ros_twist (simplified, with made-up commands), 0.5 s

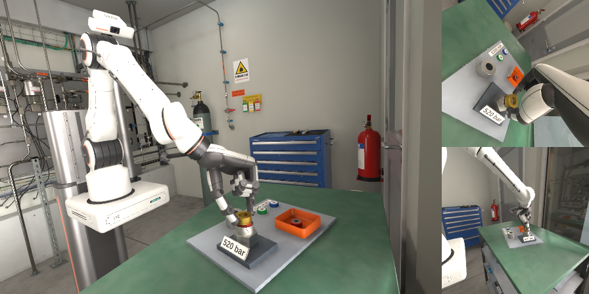R 625 63 111, 33 -8 -94, 24 97 0, 23, tips 21 36 176, 22 96 178, 9 64 89, -14 60 80, -31 59 72. Base. Camera 915 -379 364, -60 79 -14, 80 59 -10

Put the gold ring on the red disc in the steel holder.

twist: {linear: {x: -0.016, y: 0.016, z: 0.046}, angular: {x: 0.00, y: 0.05, z: 0.07}}
gripper: {position: 0.034}
thumb: {thumb_x: 0.000, thumb_y: -0.022, thumb_z: 0.001}
index: {index_x: -0.001, index_y: 0.024, index_z: 0.001}
middle: {middle_x: 0.000, middle_y: -0.002, middle_z: 0.010}
ring: {ring_x: 0.000, ring_y: -0.006, ring_z: 0.006}
little: {little_x: -0.002, little_y: -0.001, little_z: 0.003}
cmd_vel: {linear: {x: 0.000, y: 0.000}, angular: {z: 0.000}}
